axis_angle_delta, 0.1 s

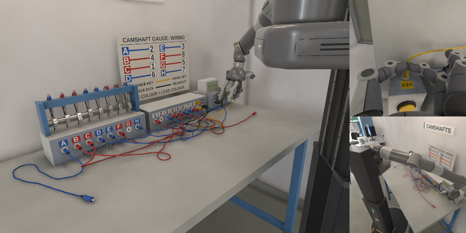R 209 -692 903, 12 13 -98, 50 85 17, 0, tips 0 -13 159, 30 94 176, 0 9 161, -30 92 178. Base. Camera 226 648 1255, 23 -92 -33, -97 -23 -4

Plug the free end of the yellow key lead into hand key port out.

position: -0.1 0.1 0.1; rotation: -0.28 -0.07 0.96 0.1; thumb: 0.0 -0.3 -0.1; index: 0.0 2.0 -1.1; middle: 0.0 0.3 -0.2; ring: 0.0 1.9 -1.1
